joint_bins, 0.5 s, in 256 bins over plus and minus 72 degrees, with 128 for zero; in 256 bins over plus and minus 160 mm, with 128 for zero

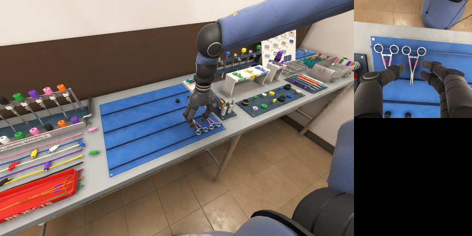R joints 129 44 -128 132 -66 14 69, 576 -240 51, 0 0 -100, -22 97 0, 37, tips 0 -31 177, 15 29 177, -15 29 178. Torso joints 602. Base. Head -14 44. Camera 135 -26 537, 69 -17 -70, -24 -97 0

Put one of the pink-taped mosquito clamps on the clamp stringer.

127 128 128 128 128 127 128 63 128 128 128 128 128 128 128 128 128 128 128 128 128 128 128
